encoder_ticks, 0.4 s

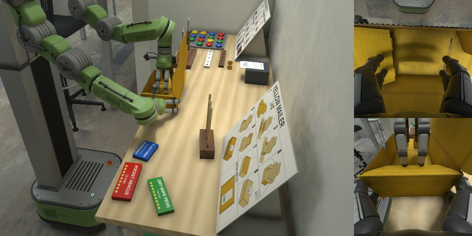R joints 14 10 43 21 102 -118 18, 527 -87 879, -1 91 -42, 100 2 1, 126, tips 19 -84 137, 18 83 140, -18 78 143, -18 -84 140. L joints -21 7 45 56 52 -137 -15, 525 21 915, 0 0 -100, -3 100 0, 124, tips 18 71 147, 18 -69 147, -18 -68 148, -18 71 147. Torso joints 764. Base. Camera 800 -1158 1583, -15 80 -58, 98 19 2
2212,2157,2534,2283,3203,702,2247,126,19,-84,137,18,83,140,-18,78,143,-18,-84,140,1804,2125,2562,2684,2643,485,1879,124,18,71,147,18,-69,147,-18,-68,148,-18,71,147,764,0,0,2048

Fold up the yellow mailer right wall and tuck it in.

2208,2157,2531,2282,3197,704,2247,126,19,-69,143,18,54,151,-18,34,150,-18,-34,150,1786,2151,2503,2677,2589,559,1847,124,18,71,147,18,-69,148,-18,-70,147,-18,70,147,763,0,0,2048
